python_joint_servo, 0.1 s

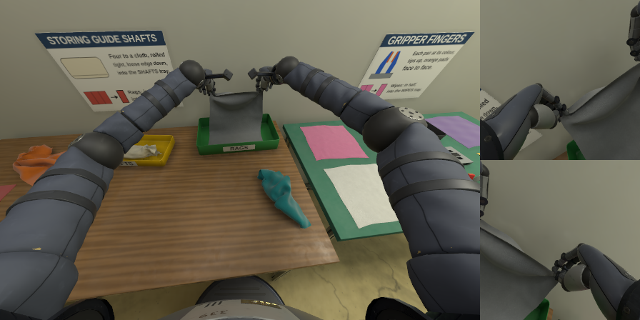R joints 91 18 -85 54 55 -41 40, 819 -91 1052, 39 11 -91, 90 16 40, 0, tips 18 47 122, 26 56 126, 5 53 125, -13 49 122, -28 51 109. L joints 79 20 -64 66 29 -60 50, 795 121 1052, 41 -3 -91, -91 -4 -41, 0, tips 16 -57 117, 25 -46 124, 3 -51 125, -12 -47 122, -27 -49 110. Torso joints 656. Base. Head 0 48. Camera 129 0 1365, 67 0 -74, 0 -100 0
right.servo_j([1.584, 0.318, -1.476, 0.944, 0.966, -0.713, 0.691])
right.gripper.move(0.000)
right.move_thumb(0.018, 0.047, 0.122)
right.move_index(0.026, 0.056, 0.126)
right.move_middle(0.005, 0.053, 0.125)
right.move_ring(-0.013, 0.049, 0.122)
right.move_little(-0.028, 0.051, 0.109)
left.servo_j([1.386, 0.348, -1.109, 1.156, 0.514, -1.053, 0.865])
left.gripper.move(0.000)
left.move_thumb(0.016, -0.057, 0.117)
left.move_index(0.025, -0.046, 0.124)
left.move_middle(0.003, -0.051, 0.125)
left.move_ring(-0.012, -0.047, 0.122)
left.move_little(-0.027, -0.049, 0.110)
torso.move(0.656)
base.move(0.000, 0.000, 0.000)
head.move(-0.001, 0.838)

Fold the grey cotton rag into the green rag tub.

right.servo_j([1.589, 0.348, -1.473, 1.007, 1.002, -0.787, 0.688])
right.move_thumb(0.019, 0.069, 0.109)
right.move_index(0.020, 0.038, 0.117)
right.move_middle(0.004, 0.047, 0.121)
left.servo_j([1.385, 0.361, -1.097, 1.199, 0.570, -1.131, 0.851])
left.move_thumb(0.019, -0.069, 0.110)
left.move_index(0.020, -0.036, 0.119)
left.move_middle(0.004, -0.044, 0.121)
